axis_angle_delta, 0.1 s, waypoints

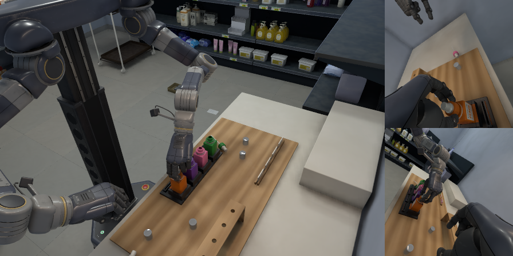R 459 -356 229, 12 32 -94, 32 88 34, 25, tips 15 19 125, 15 74 126, 6 44 74, -10 40 66, -22 39 59. L 447 -99 118, 1 1 -100, -32 95 1, 19, tips 15 -30 124, 24 -64 125, 6 -64 125, -10 -41 57, -22 -42 51. Base. Camera 859 -578 803, -45 63 -63, 84 55 -5

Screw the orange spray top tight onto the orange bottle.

right position: 0.0 0.0 0.0; rotation: -0.77 0.57 0.28 0.5; gripper: 2.5; thumb: 0.0 0.0 0.0; index: 0.0 0.0 0.0; middle: 0.0 0.0 0.0; ring: 0.0 0.0 0.0; little: 0.1 0.0 -0.1
left position: 0.1 0.0 -0.1; rotation: 0.00 0.00 -1.00 32.0; gripper: 0.4; thumb: 0.1 -1.9 -0.6; index: -0.2 1.0 -0.3; middle: 0.0 0.8 -0.3; ring: 0.0 -0.2 -0.1; little: 0.0 0.0 0.0
base: 0.0 0.0 -0.1
